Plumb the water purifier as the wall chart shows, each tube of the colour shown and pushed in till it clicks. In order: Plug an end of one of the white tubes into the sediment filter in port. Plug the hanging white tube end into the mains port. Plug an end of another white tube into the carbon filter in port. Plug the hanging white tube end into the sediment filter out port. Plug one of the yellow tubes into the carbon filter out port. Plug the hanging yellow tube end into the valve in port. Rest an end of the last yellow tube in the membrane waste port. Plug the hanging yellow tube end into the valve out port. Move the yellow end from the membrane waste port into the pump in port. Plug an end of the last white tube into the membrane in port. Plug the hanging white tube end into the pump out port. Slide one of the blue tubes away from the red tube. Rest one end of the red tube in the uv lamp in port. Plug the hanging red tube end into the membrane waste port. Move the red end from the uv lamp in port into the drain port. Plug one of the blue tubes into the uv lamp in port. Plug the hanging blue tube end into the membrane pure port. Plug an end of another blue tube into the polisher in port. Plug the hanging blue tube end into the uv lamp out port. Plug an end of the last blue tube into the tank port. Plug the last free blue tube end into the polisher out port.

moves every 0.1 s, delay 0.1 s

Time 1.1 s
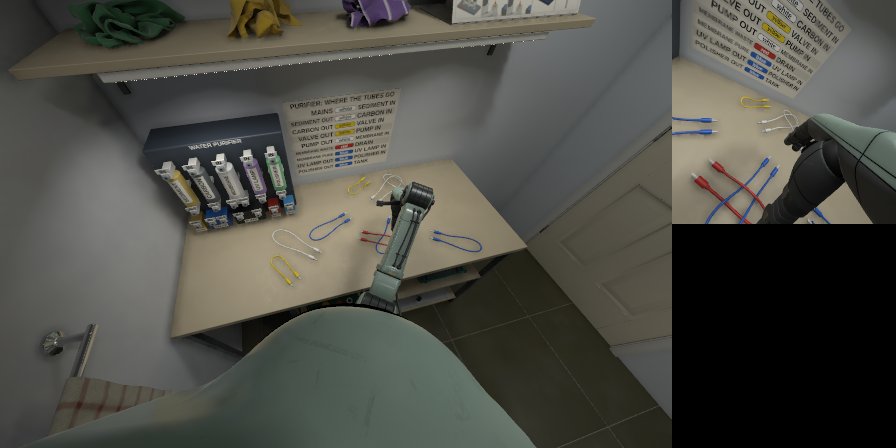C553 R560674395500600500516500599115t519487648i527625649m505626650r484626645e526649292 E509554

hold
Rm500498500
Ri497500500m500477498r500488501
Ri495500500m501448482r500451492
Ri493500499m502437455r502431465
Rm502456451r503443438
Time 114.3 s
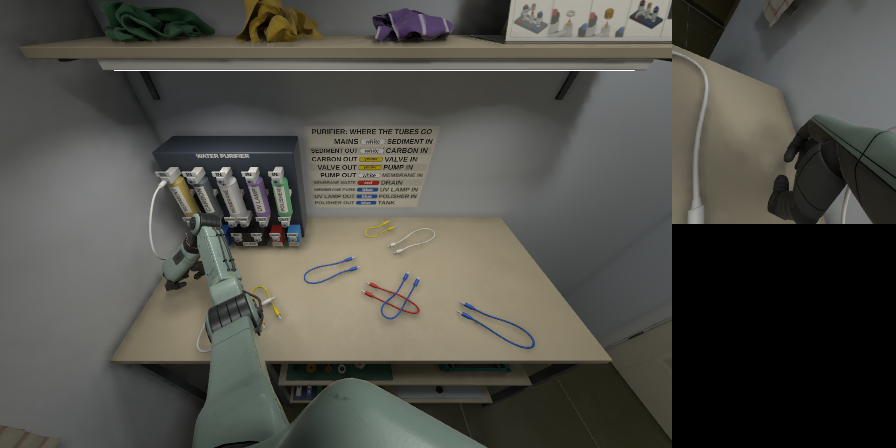C543 R373674369483597520424500435012t523534629i523578631m508552589r487549580e447622308 E437543

hold
hold
hold
hold
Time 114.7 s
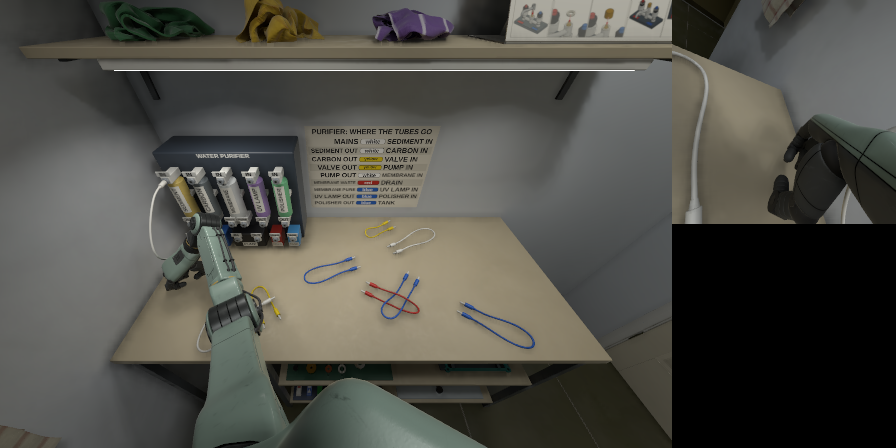C543 R373674369483597520424500435012t523534629i523578631m508552589r487549580e447622308 E437543

hold
hold
hold
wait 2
R500500501499505501500
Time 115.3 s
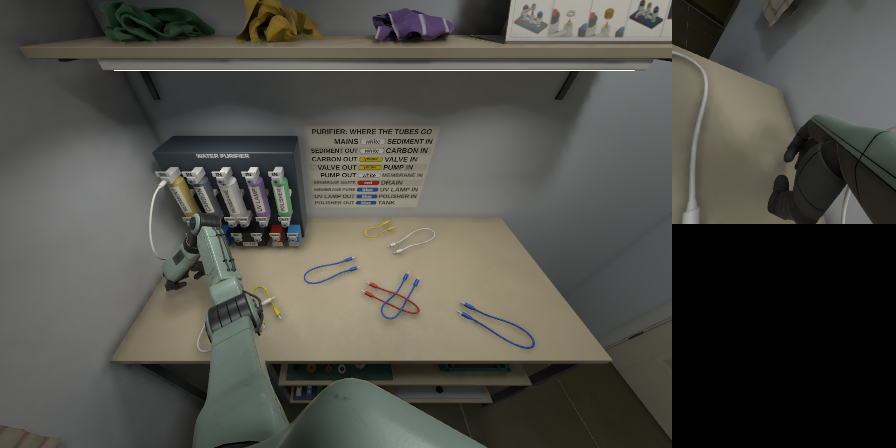C543 R373674369483597520424500435012t523534629i523578631m508552589r487549580e447622308 E437543

R501500502498510503500t500501499i500498499
R502500502497518505500t500503498i501496498m500500498r500500498
R502500502496524506500t499500500i500499500m500500501r500499500
R503500502495527507500t500500501i500501501m500500501
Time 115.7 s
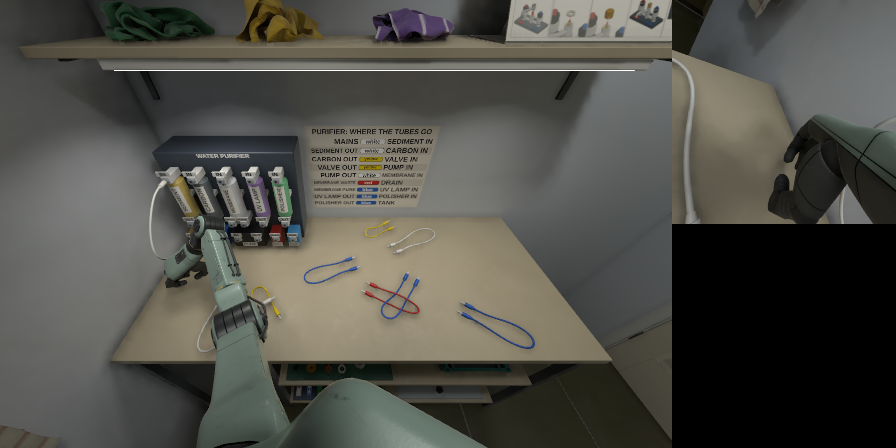C543 R374674370483597519415495448010t523535628i524577630m508552589r487549579e451628305 E437543

R504500503495529508500t500499501r500500501
R504500502495530508500
R504499502495530508500
R504499502495529508500
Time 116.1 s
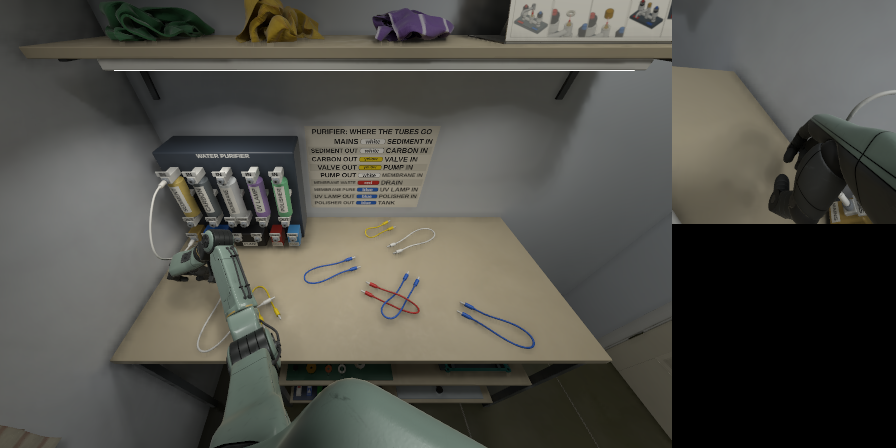C543 R375674371480596520402482490011t522535629i524577631m508552590r487548580e458641295 E437543

R505500501495529509500
R505500500495529509500
R505499500496529508500
R506498500496528508500
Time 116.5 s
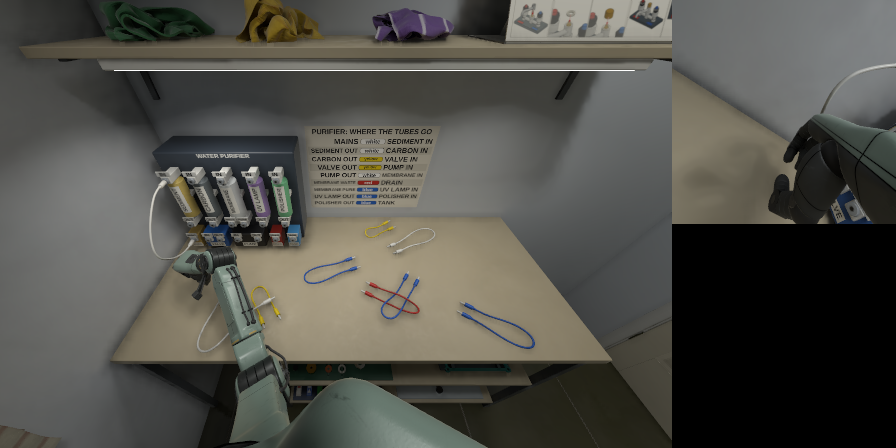C543 R377674372477595521411471535011t522535629i524577631m508552590r487548580e463650283 E437543

R506499500496527508500
R506500500496526508500
R506500500496526508500
R506500500497525508500
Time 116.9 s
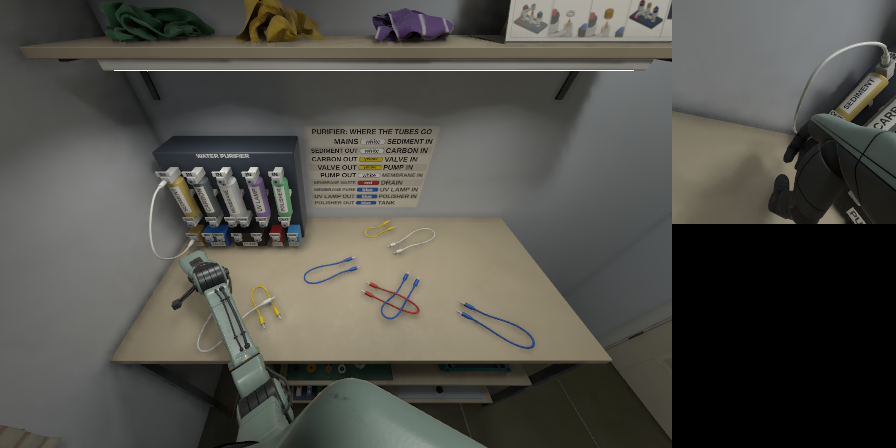C543 R380673372474593525437465570011t522535629i524577631m508552590r487548580e465655273 E437543

R506500499497525508500
R506501498496525508500
R507501499497525508500
R507502498497525508500
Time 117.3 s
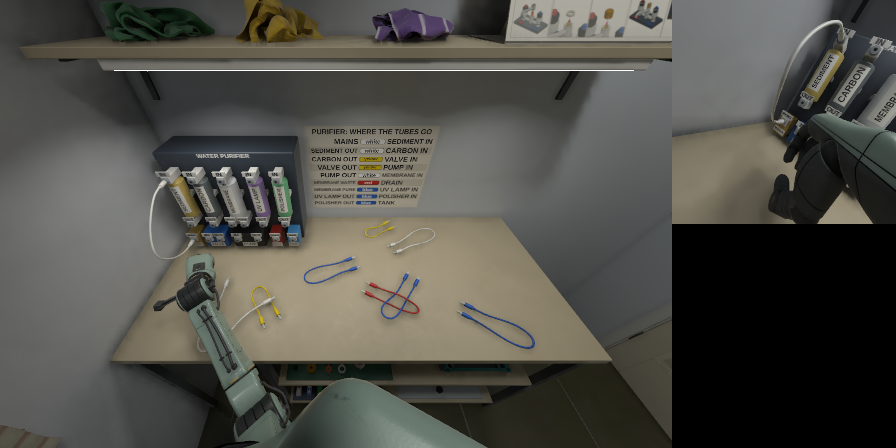C543 R383673372472591530478463590011t522535629i524577631m508552590r487548580e464658266 E437543

R507502497497526508500
R508502497497527509500
R508503497497528509500
R508503496497529509500
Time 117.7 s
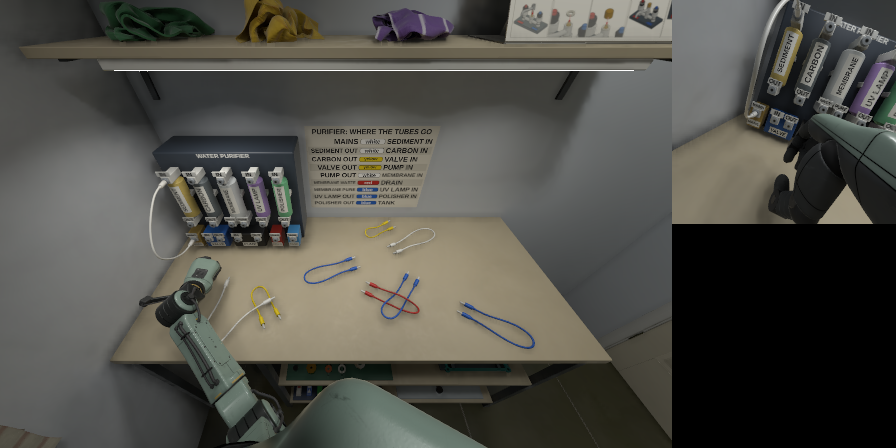C543 R386673371472589537515466593011t522535629i524577631m508552590r487548580e462658264 E437543

R508503495497530510500
R508503495497530510500
R508503495497530509500
R508503494497530509500
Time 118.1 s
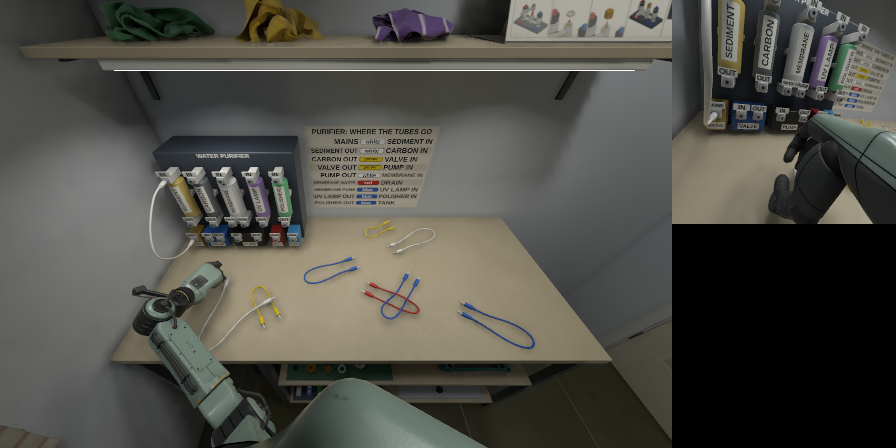C543 R390674370476586545559476577011t522535629i524577631m508552590r487548580e455655266 E437543

R508503493497529510500
R508503493497529510500
R508502493497529509500
R507502493497528509500
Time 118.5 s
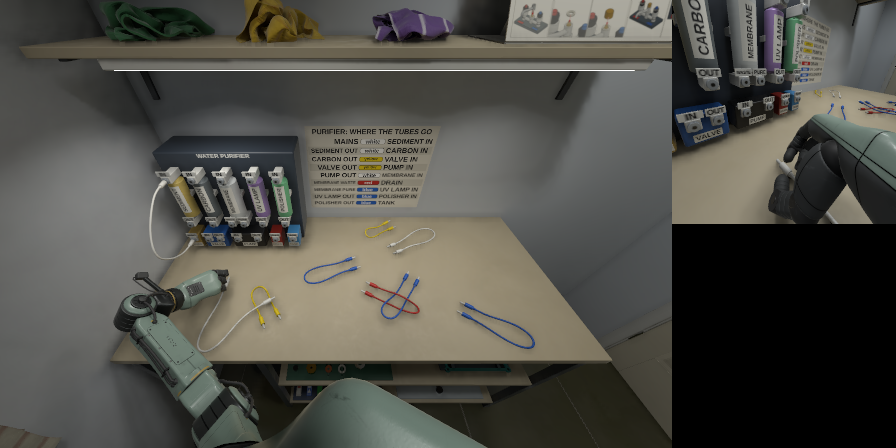C543 R394675367483584552589490544011t522535629i524577631m508552590r487548580e446649270 E437543

R505502494498522507500
R504501496498515504500
R502500498498509502500
hold
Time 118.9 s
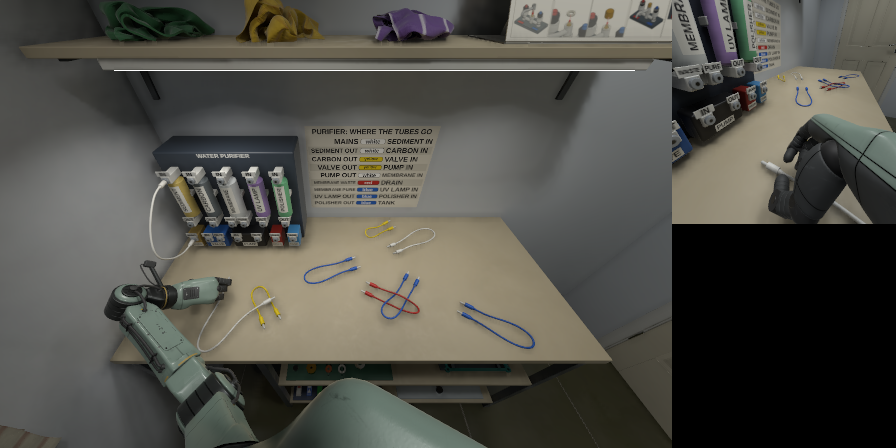C543 R397676365492583555599501513011t522535629i524577631m508552590r487548580e440643275 E437543

hold
hold
hold
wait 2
R502504504499502500500
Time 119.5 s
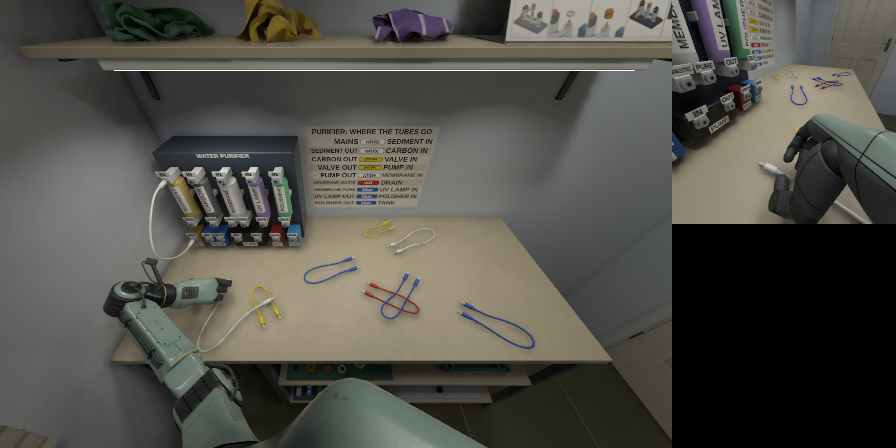C543 R397676365493584554600502510011t522535629i524577631m508552590r487548580e439642276 E437543

R504509509497506499500
R506513513495509499500
R507515516494510499500
R506516513496508499500
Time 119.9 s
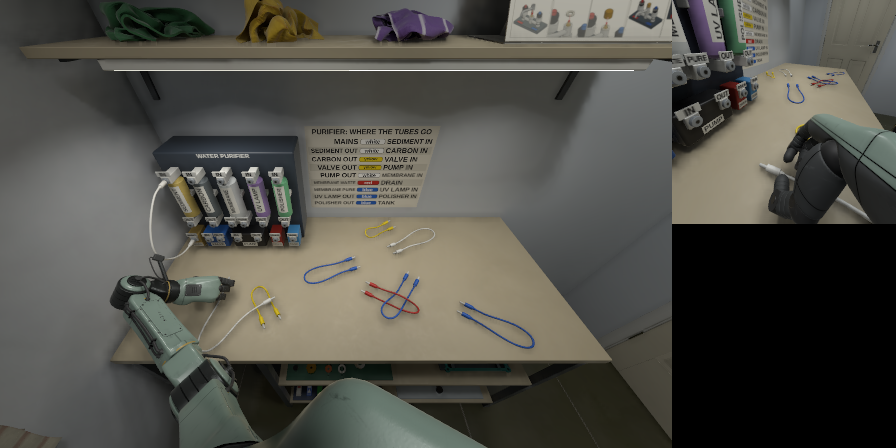C543 R399679368498586551600501501011t522535629i524577631m508552590r487548580e436638281 E437543

R503515507497505499500
R502512502
R501507501
R500504500
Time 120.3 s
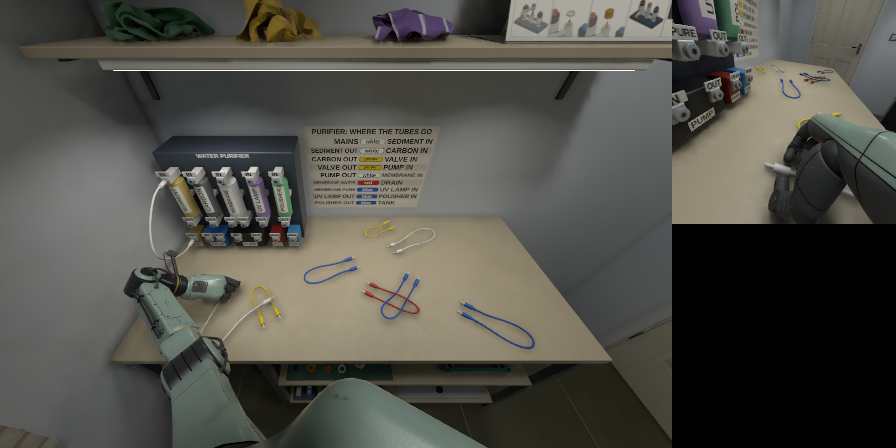C543 R401686372504588547600500493011t523535628i524577631m508552590r487548580e433630287 E437543

hold
hold
Rt499500501
R500502500500500500500t499503500i500496500
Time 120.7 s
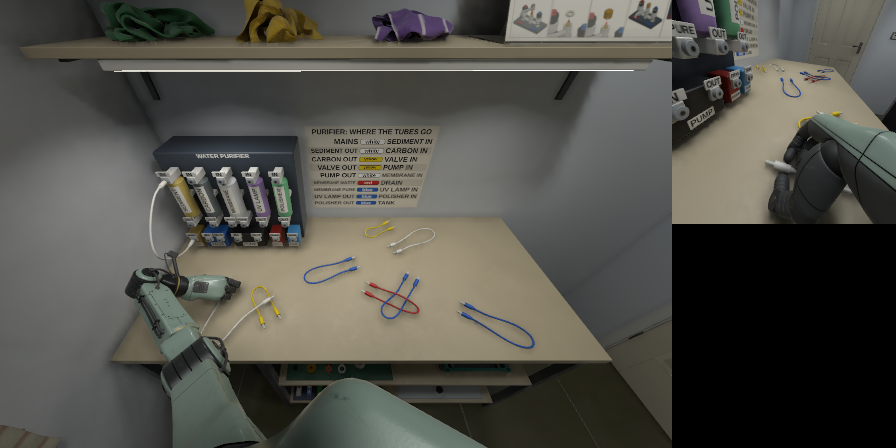C543 R401686372503588547600500493011t523535628i524577630m508552590r487548580e432631287 E437543

Rt499505500i500495500
Ri500495500
Ri501495500
Ri501495500
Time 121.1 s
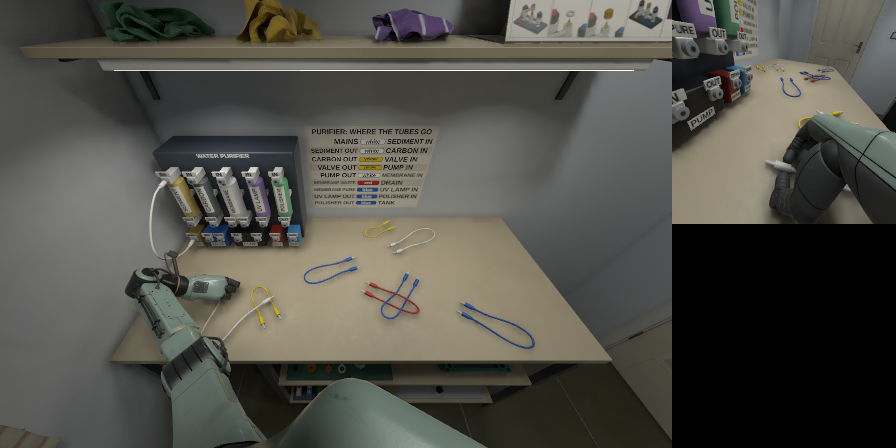C543 R401686372503588547600500493005t523539628i524573631m508552590r487548580e432631287 E437543

Ri501495500
Rt500498501i499500500
Rt500503499i500496498m500500498r500500498
Rt501508496i502492495m500500496r500500496
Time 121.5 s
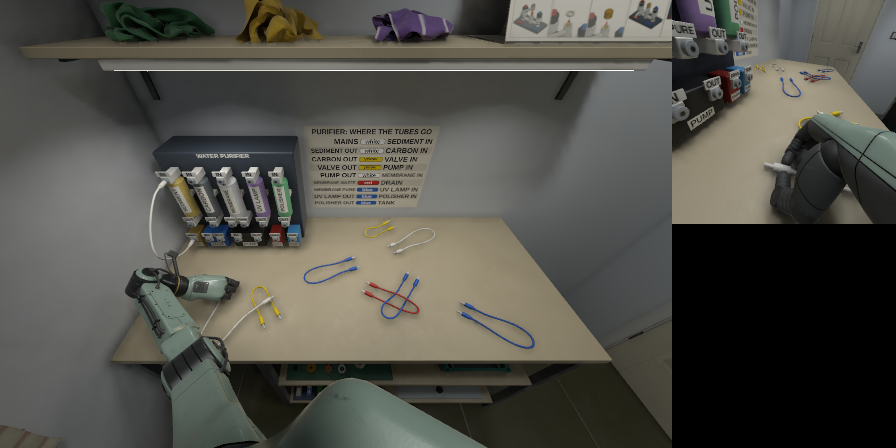C543 R401686372503588547600500492002t522540628i525569631m508552590r487548580e432631287 E437543

Rt501512495i502489494
Rm500500496r500500496
Rt501512495i502489495m500500496r500500497
Rm500500496r500500497
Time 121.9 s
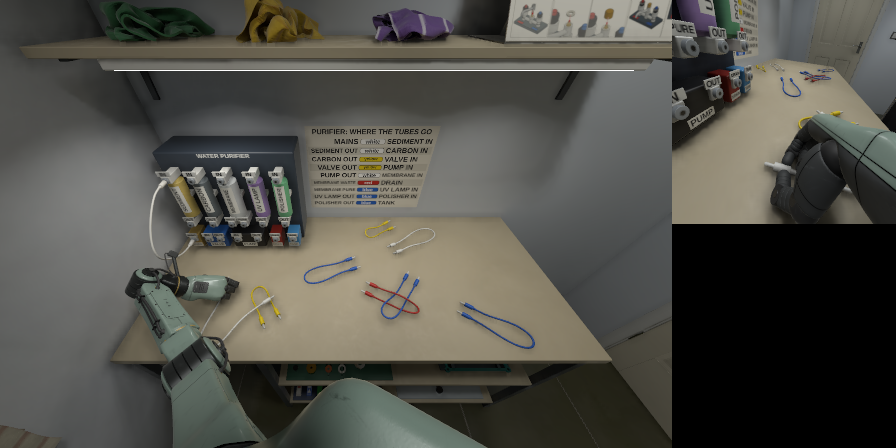C543 R401687372503588547600500493000t523541627i525567629m508552585r487549575e433631287 E437543

Rt501512495m500500496r500501497
Rm500500496r500501497
hold
Rm500500497r500501497
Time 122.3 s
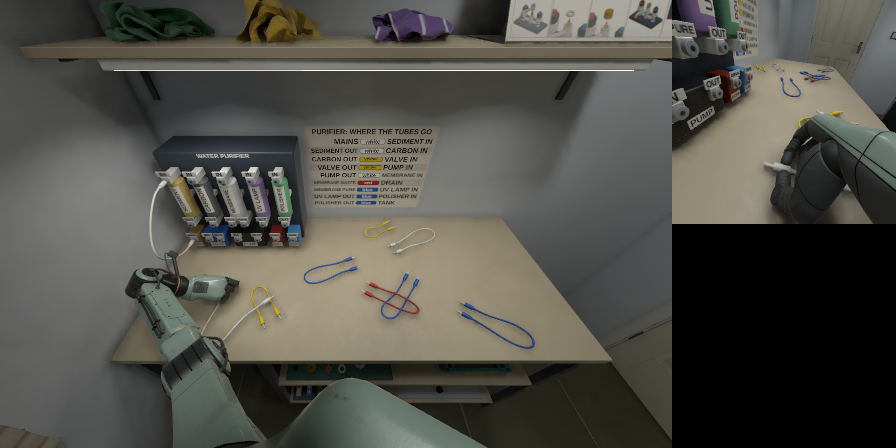C543 R401686372503588547600500492000t523541628i526567630m508552580r487549571e432631287 E437543

hold
Rm500501498r500501498
hold
hold
R500499500t502515492i502486492r500501500
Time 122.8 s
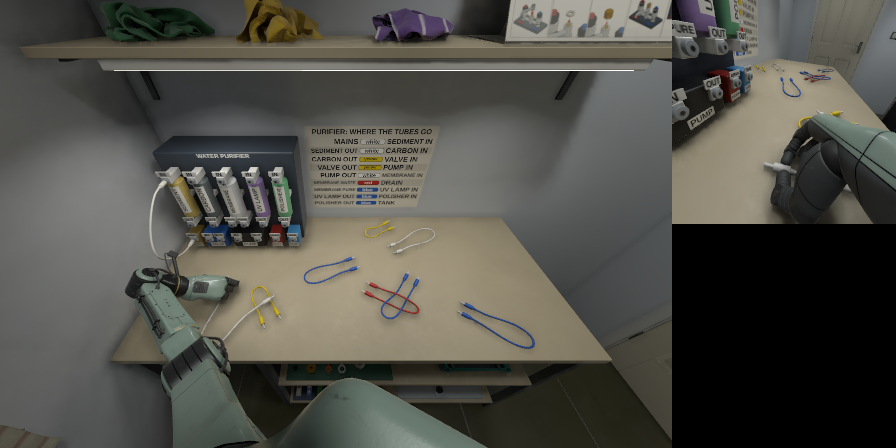C543 R401686372503588547600500492000t523541628i526567630m508553576r487551568e432631287 E437543

R500494500t503524487i503478486
R499482502500500503500t503525485i505478485
R498472505500500508500t503521488i504481488m500501499r500501498
R496465508500499514500t502517491i503484490m500501497
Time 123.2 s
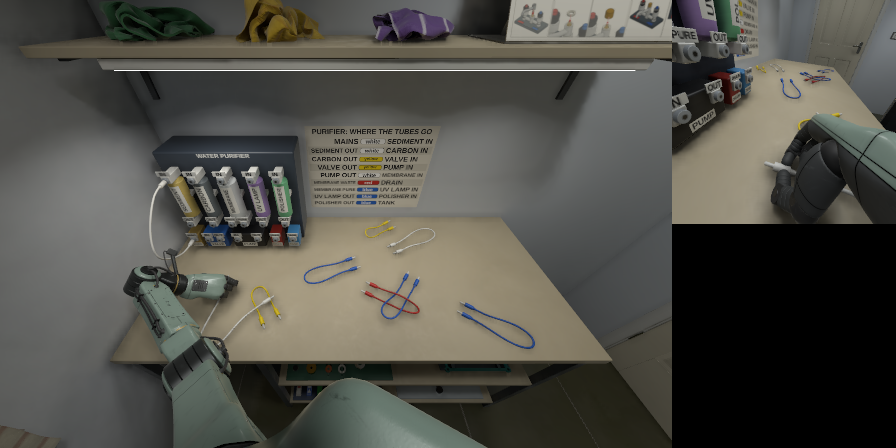C543 R401683372502588547600502493000t523542628i525567630m508553576r487552568e433631287 E437543

R494461512500499518500t502515492i503486492m500501498
R493457515500499522500t502512494i502488494
R491453518500498526500m500500501
R491451519499498528500t502515492i503486492r500500501
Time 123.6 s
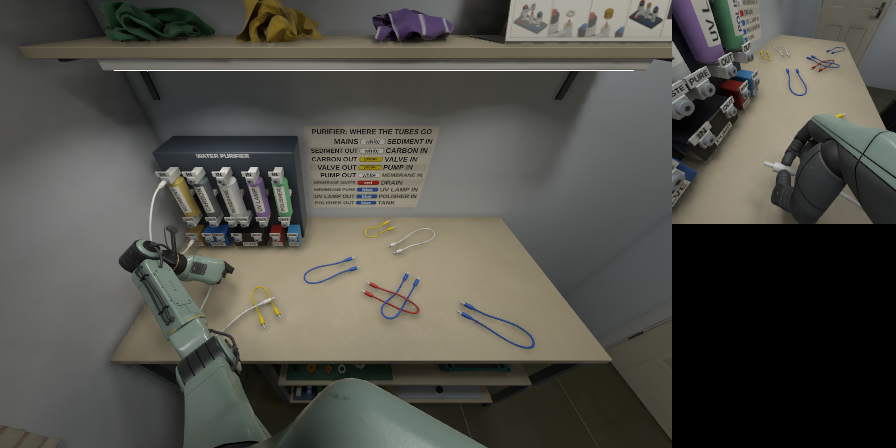C543 R397663378473584547594533494000t523542628i525567631m508555574r487552566e440633291 E437543

R491450519499498528500t502518490i502483489
R491450518499498527500t503521488i503481488m500500501r500499501
R490450517498498527500t504523486i505479486
R490449516497497527500t504526484i505476483
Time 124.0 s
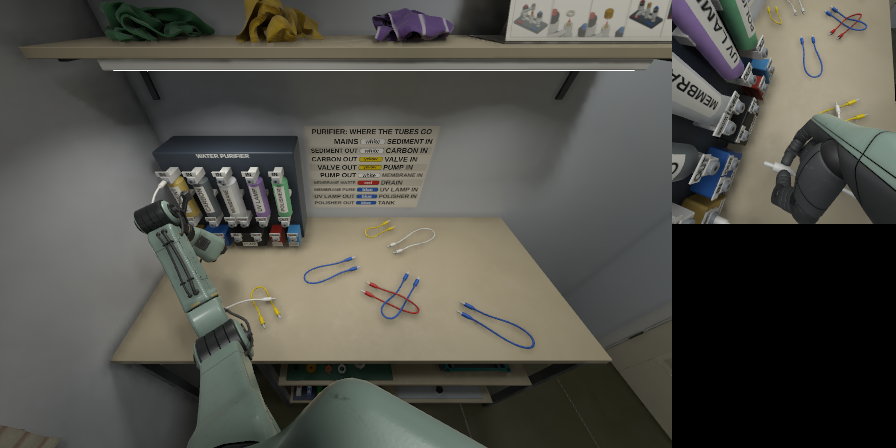C543 R392643385443569545576565496000t523542628i525567630m508555575r487552567e443630298 E437543

R491449515497497526500t504527483i506475482
R491449514496498526500
R491449513496498526500
R492455513497498523500
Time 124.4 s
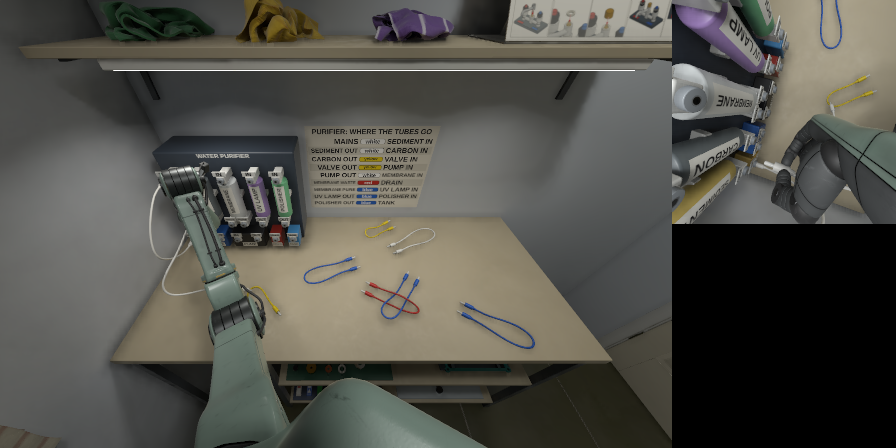C543 R386619392419543541545589494000t523542628i525567631m508555575r487552567e449623309 E437543

R494463515497498519500
R495475514498498514500
R498488511499499507500
R499496507499500503500
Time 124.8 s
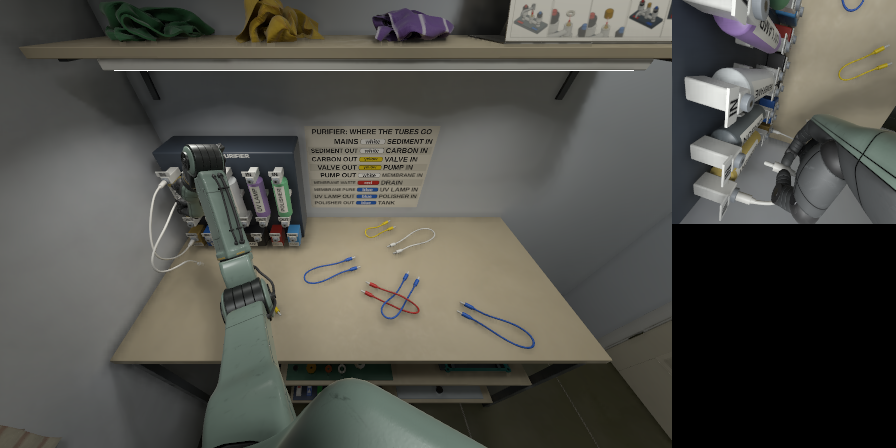C543 R383602397409520537518598491000t523542628i525567631m508555575r487552567e454616316 E437543

hold
hold
hold
Rt504523485i505478485m500500499r500501499
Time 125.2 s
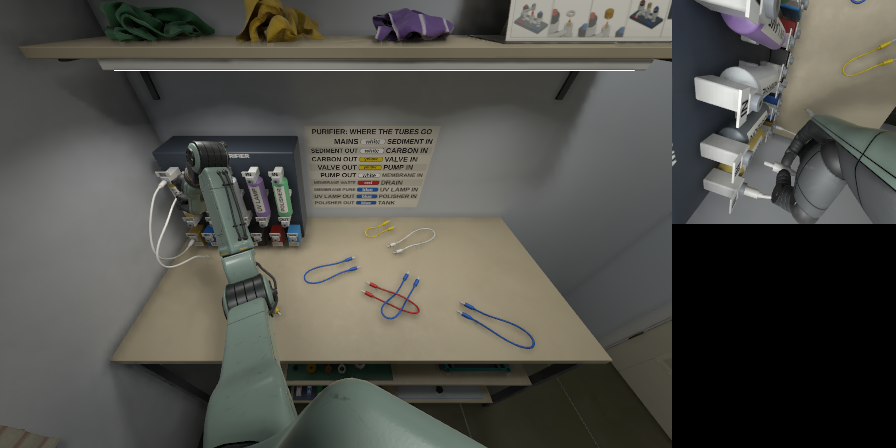C543 R383600399409518537515598491000t523542628i525567631m508555575r487552567e455615317 E437543

Rt503519489i504482489m500501498r500501498
Rt502515491i503485491m500501497
Rt502512493i503488493m500500499
Ri502488493m500499501r500500501
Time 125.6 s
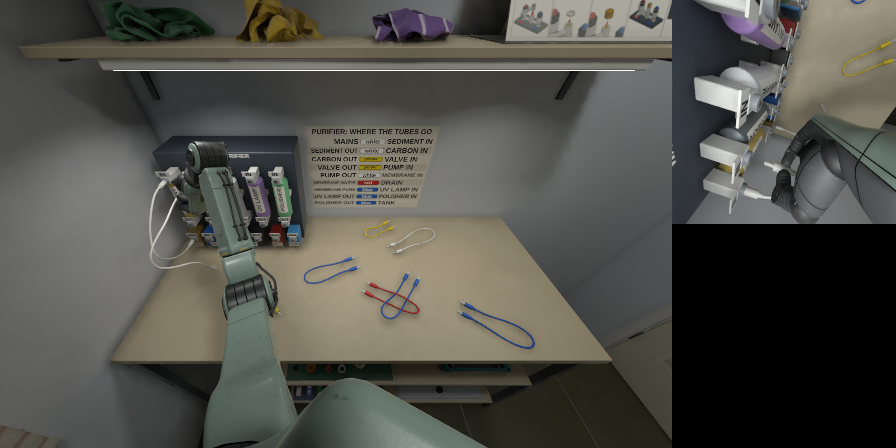C543 R383601399409518537515598491000t523542628i525567631m508555573r487552566e455615317 E437543

hold
hold
hold
hold
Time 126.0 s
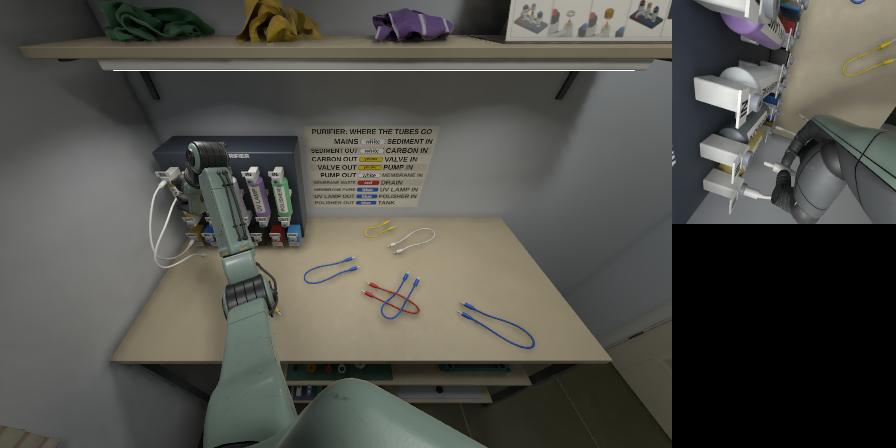C543 R383601399409518537515598491000t522542628i525567630m508554574r486552567e455615317 E437543

hold
hold
hold
hold
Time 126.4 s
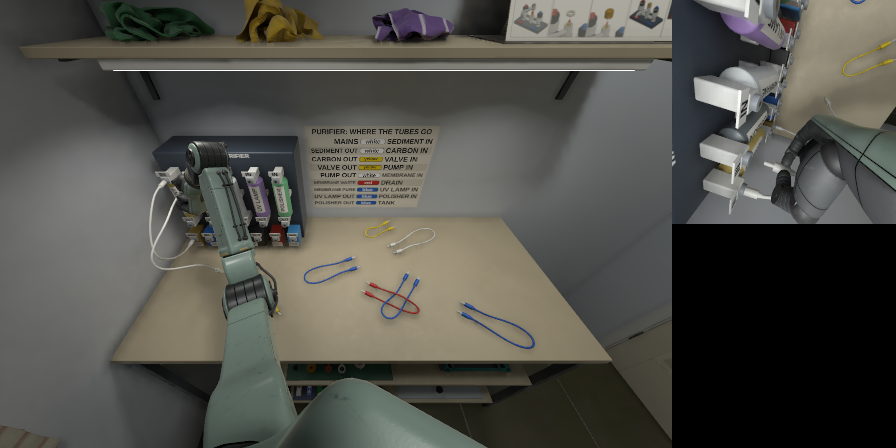C543 R383601399409518537515598491000t522542628i525567630m508554574r486553567e455615317 E437543

hold
hold
hold
hold
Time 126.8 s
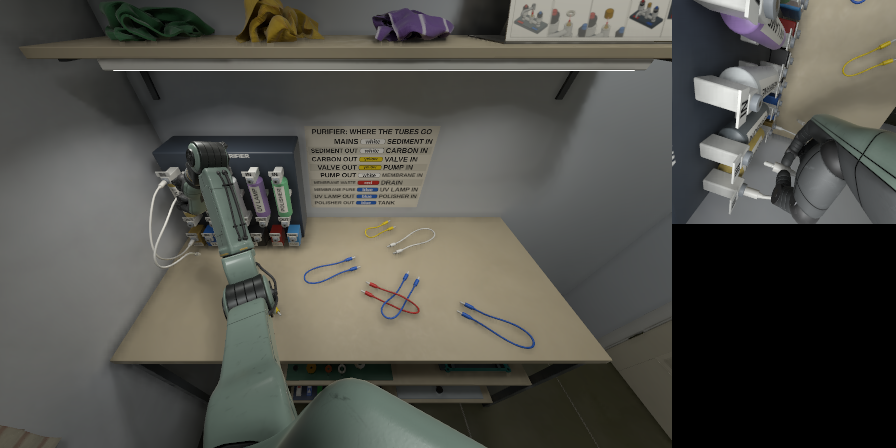C543 R383601399409518537515598491000t522542628i525567630m508554574r486553567e455615317 E437543

hold
hold
hold
hold
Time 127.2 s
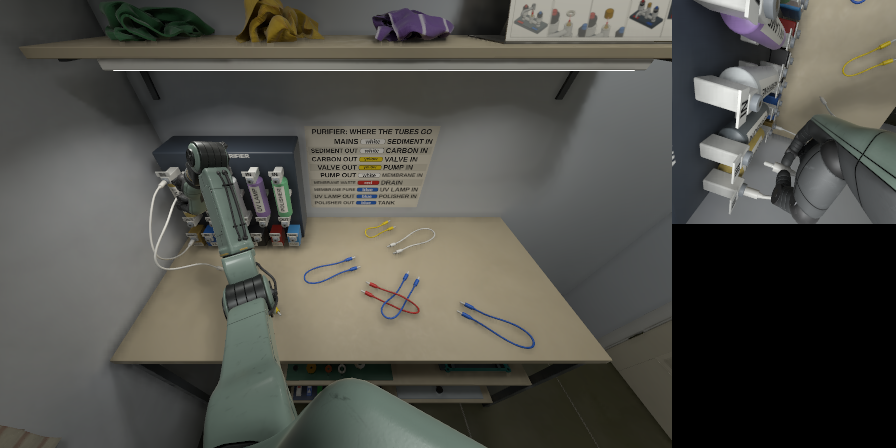C543 R383601399409518537515598491000t522542628i525567630m508554574r486553567e455615317 E437543

hold
hold
hold
hold
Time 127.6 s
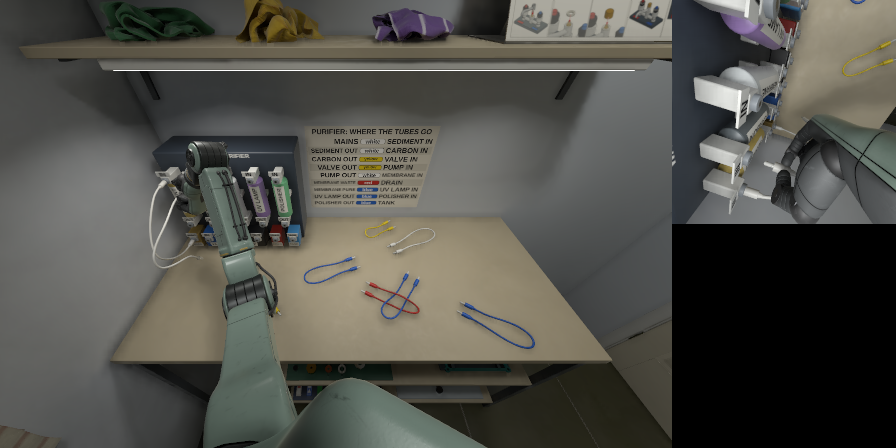C543 R383601399409518537515598491000t522542628i525567630m508554574r486553567e455615317 E437543

hold
hold
R500501505
R499502510
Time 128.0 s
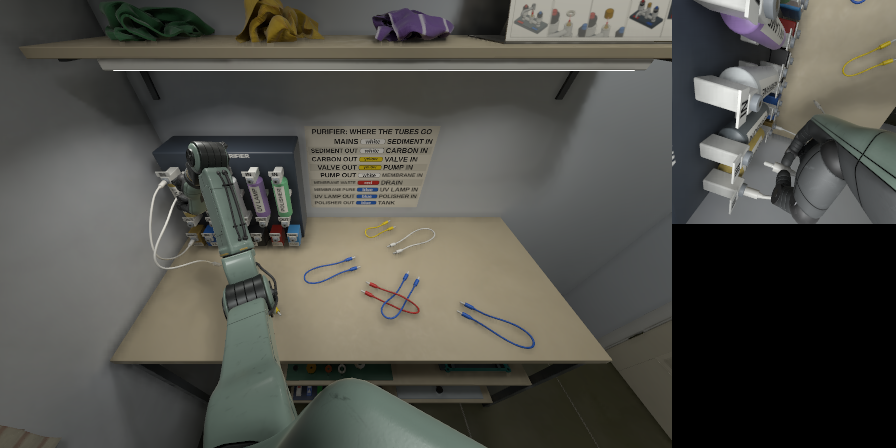C543 R383601399409518537515598491000t522542628i525567630m508554574r486553567e455615317 E437543

R499501512
R499500511
R500500508
R500500505
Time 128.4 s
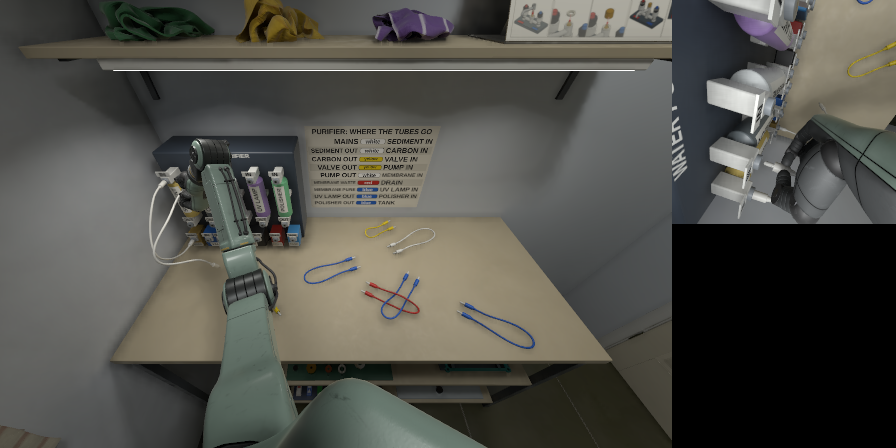C543 R382601404409518537515598491000t522542628i525567630m508554574r486553567e455612319 E437543

R500499502
Rt503515492i503486493m500500501r500499501
Rt503518490i503484491
Rt504521488i503481488
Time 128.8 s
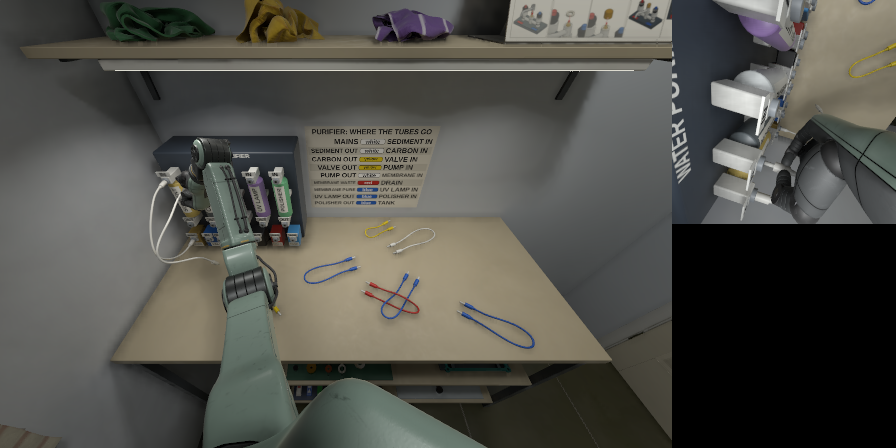C543 R382601405409518537515598491000t522542628i527567631m508554575r487552567e455611320 E437543

hold
hold
Rt505525484i504478485
Rt506527482i505476483
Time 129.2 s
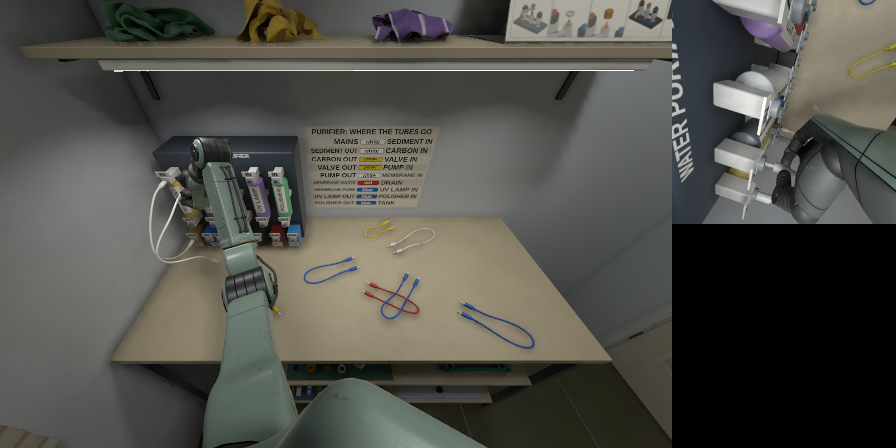C543 R382601405409518537515598491000t522542628i525567630m508554575r487552568e455611320 E437543

Rt505527482
hold
hold
hold
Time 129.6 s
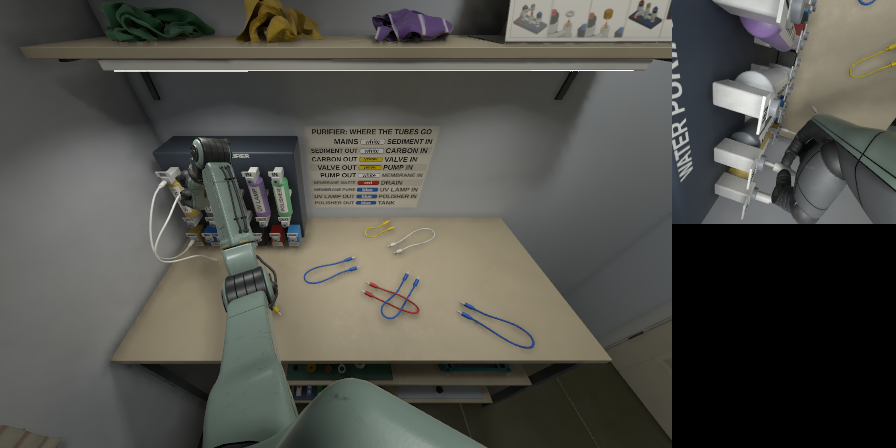C543 R382601405409518537516598491000t522542628i525567630m508554575r487552568e455611320 E437543

hold
hold
hold
hold
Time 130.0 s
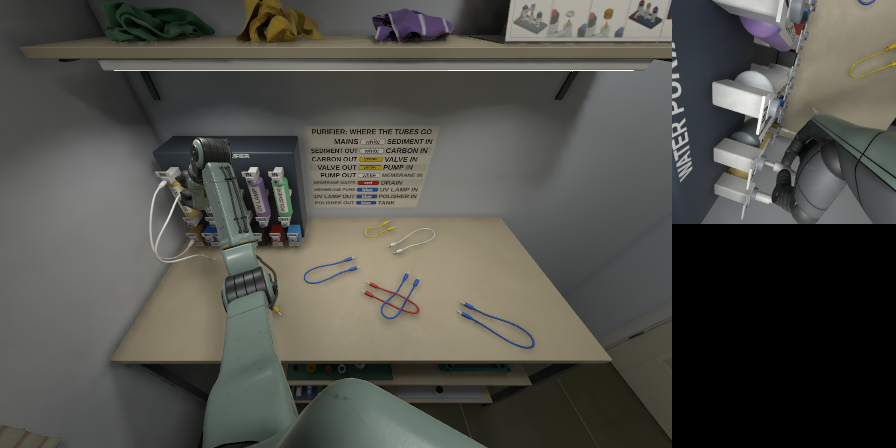C543 R382601405409518537516598491000t522543628i525567630m508554575r487552568e455612320 E437543

hold
hold
hold
R500501498
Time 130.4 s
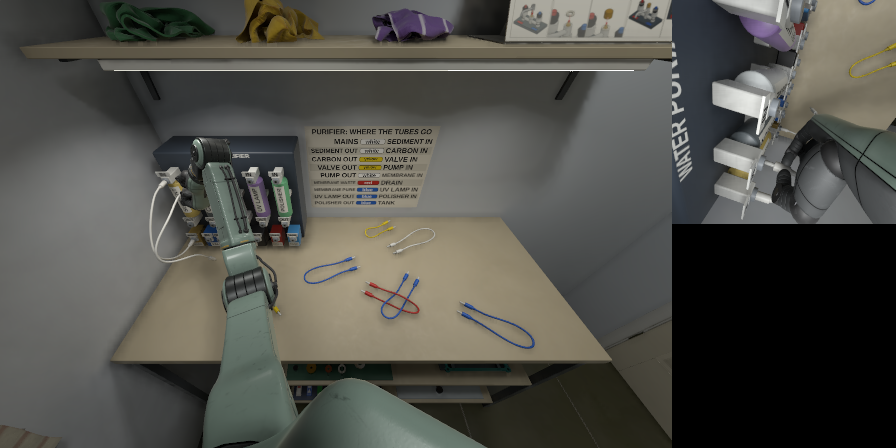C543 R382601405409518537516598491000t522543628i525567630m508554575r487552568e455612320 E437543

R500501495
R500500493t505525484i505477485
R500499492t504521487i504480488m500500499r500501498
R500499494500499500500t503517490i503484491m500501497
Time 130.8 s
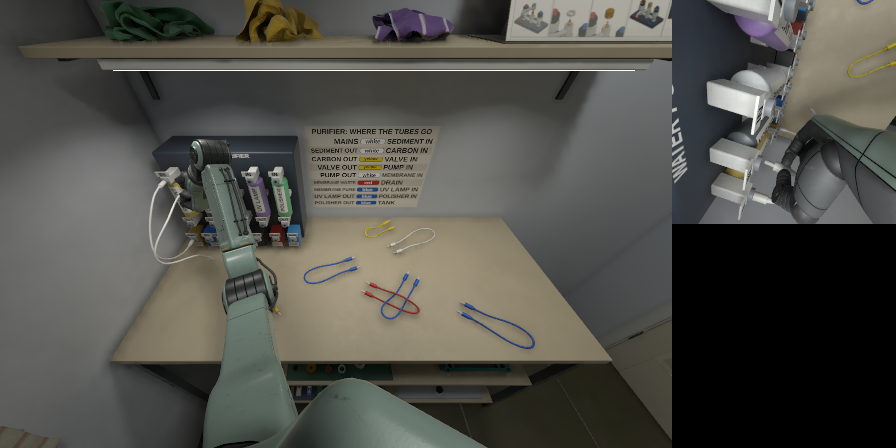C543 R383601403409518537515598491000t523543628i525567630m508554575r487552568e455613318 E437543

Rt502513492i502488493m500501498
Rt503515491i502486492m501500500
Rt503512493i502489494r500500501
Ri502489494m500499502
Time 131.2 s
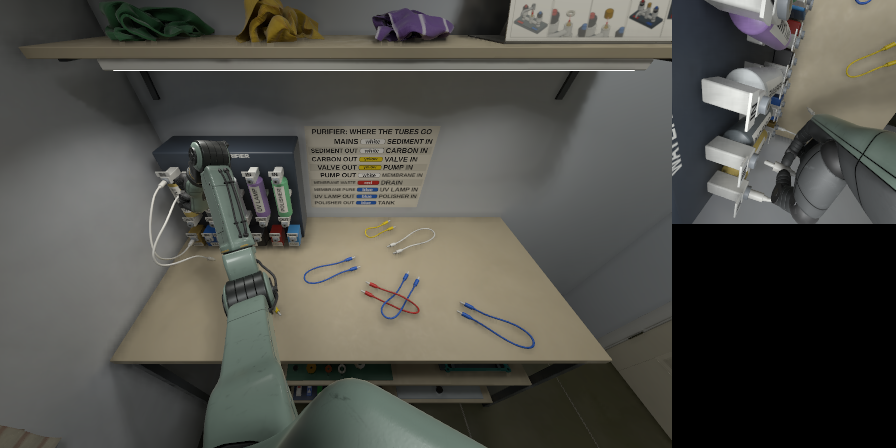C543 R383601402408518536516598491000t523542628i525567631m508555573r486552566e455614318 E437543

hold
hold
R500499500
hold
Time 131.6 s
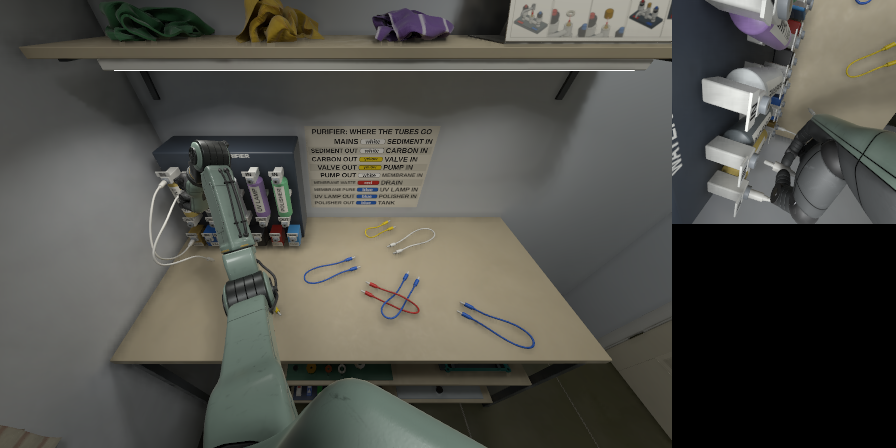C543 R383601402408518536516598491000t524542628i525567631m508554575r486552567e455614318 E437543

hold
hold
hold
hold
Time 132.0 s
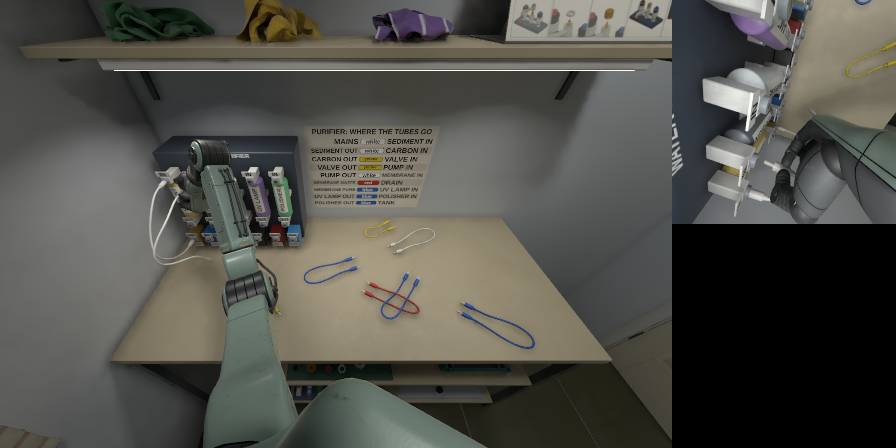C543 R383601402408518536516598491000t524542628i525567631m508554575r486552567e455614318 E437543

hold
hold
hold
R498500502
R496500504
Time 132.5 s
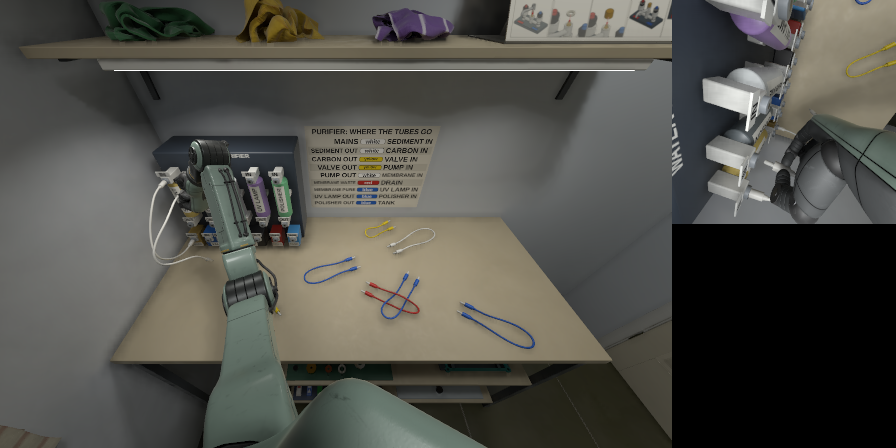C543 R383601402408518536516598491000t524542628i525567631m508554575r486552567e455614318 E437543

R497500505
R499501506
R500500506
R500499504
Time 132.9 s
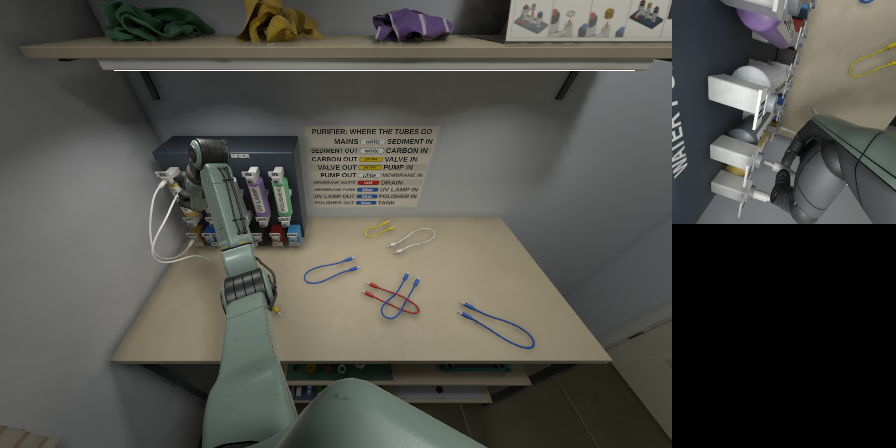C543 R381601404408518536516598491000t524542628i525567631m508554575r486552567e455612319 E437543

hold
Rt502515492i503486492r500499501
Rt502518490i504484490
Rt502521488i504481488
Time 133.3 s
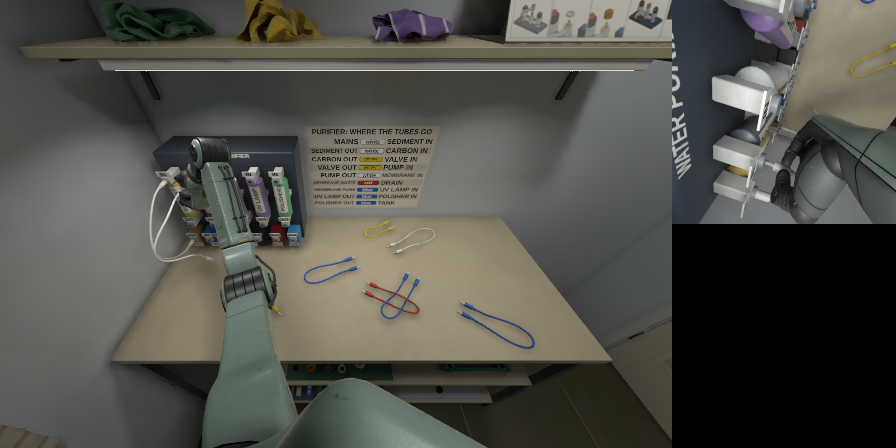C543 R381601405408518536516598491000t523542628i525567631m508554575r486552567e455611320 E437543

Rt503523486i505479486
Rt504527483i506475482
hold
hold
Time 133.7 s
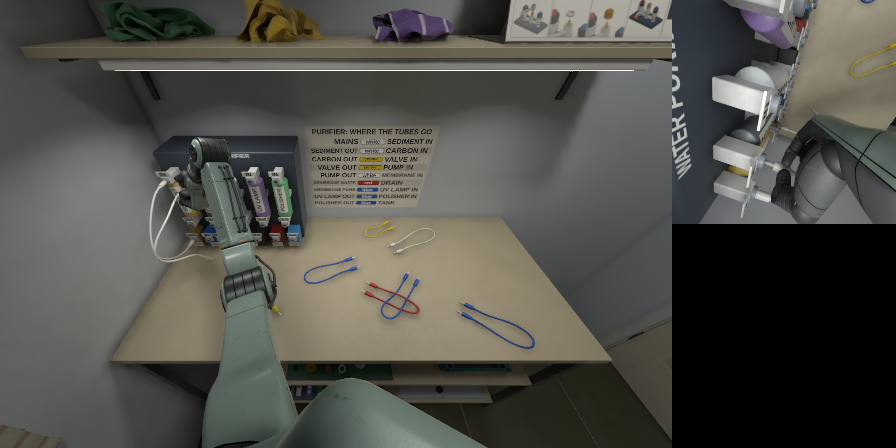C543 R381601405408518536516598491000t523542628i525567630m508554575r486552568e455611320 E437543

hold
R502499502499499500500
R504498502498498500500
R505498502498497500500
